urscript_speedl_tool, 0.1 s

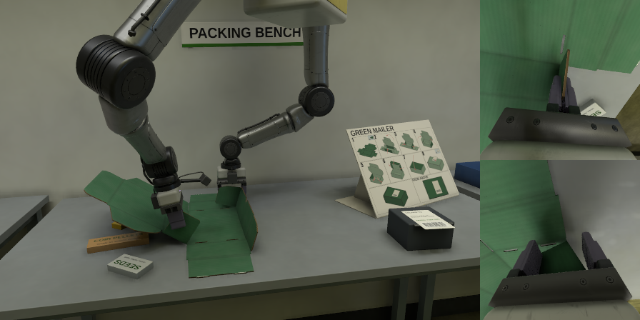R -39 403 1140, 0 100 0, 99 0 12, 70. L -178 377 860, 18 98 2, 13 0 -99, 2. Base. Camera 1245, -1 24 97, 100 3 0

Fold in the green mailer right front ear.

speedl(in_tool([0.135, -0.017, 0.000, -0.01, 0.00, -0.48]), a=5) # right
rq_move(65) # right
speedl(in_tool([0.000, 0.000, 0.000, 0.00, 0.00, 0.00]), a=5) # left
rq_move(255) # left
set_base([0.000, 0.000, 0.00])
